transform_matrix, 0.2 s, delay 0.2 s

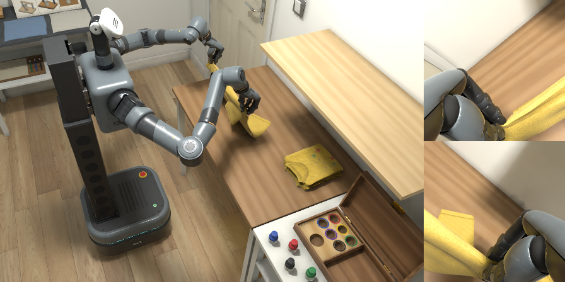R 571 -253 202, -14 -1 -99, 99 -1 -14, 0, tips 17 35 124, 24 51 125, 6 51 125, -13 48 121. L 586 124 201, -12 -1 -99, -99 1 12, 0, tips 15 -36 124, 24 -50 125, 6 -50 124, -13 -47 121. Base. Camera -90 -1329 1300, 29 63 -72, 92 -40 3
right matrix: 0.006 0.990 -0.141 0.571 1.000 -0.007 -0.008 -0.253 -0.009 -0.141 -0.990 0.202; gripper: 0.000; thumb: 0.017 0.035 0.124; index: 0.024 0.051 0.125; middle: 0.006 0.051 0.125; ring: -0.013 0.048 0.121
left matrix: -0.004 -0.993 -0.121 0.586 -1.000 0.005 -0.008 0.124 0.008 0.120 -0.993 0.201; gripper: 0.000; thumb: 0.015 -0.036 0.124; index: 0.024 -0.050 0.125; middle: 0.006 -0.050 0.124; ring: -0.013 -0.047 0.121
base: 0.000 0.000 0.000

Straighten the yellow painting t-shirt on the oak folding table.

right matrix: -0.034 0.984 -0.175 0.552 0.999 0.031 -0.017 -0.259 -0.011 -0.175 -0.984 0.242; thumb: 0.023 0.076 0.103; index: 0.022 0.026 0.112; middle: 0.006 0.038 0.118; ring: -0.012 0.048 0.121
left matrix: 0.029 -0.988 -0.153 0.557 -1.000 -0.027 -0.014 0.119 0.010 0.153 -0.988 0.241; thumb: 0.023 -0.075 0.103; index: 0.022 -0.026 0.113; middle: 0.006 -0.040 0.118; ring: -0.012 -0.047 0.121
base: 0.000 0.000 0.001
